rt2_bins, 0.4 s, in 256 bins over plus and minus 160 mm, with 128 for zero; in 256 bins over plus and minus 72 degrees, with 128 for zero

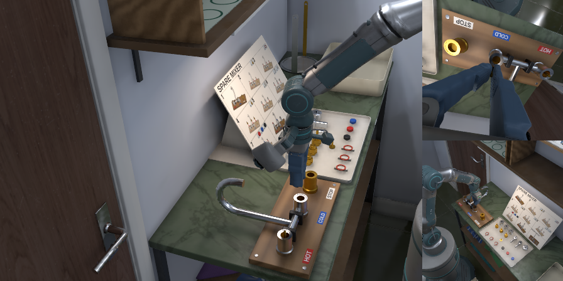R 366 296 121, -1 0 -100, -50 86 1, 4. Base. Camera -363 1015 924, 70 -45 -55, -58 -81 -8

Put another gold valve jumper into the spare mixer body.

0 126 133 123 128 128 128 255 128 128 128
